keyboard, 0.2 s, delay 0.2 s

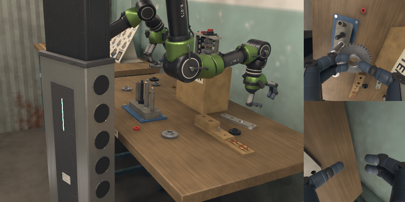R 481 437 1307, 57 79 22, 74 -61 27, 40, tips 0 -29 129, 12 28 130, -12 28 130. L 36 313 1414, 0 100 0, 82 0 58, 17, tips 0 16 128, 12 -18 131, -12 -18 131. Base. Camera 529, 1 32 95, 100 -3 0

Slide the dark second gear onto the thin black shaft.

R> d2 f8 w9 i2 e7 j3 L> a3 f3 s4 x15
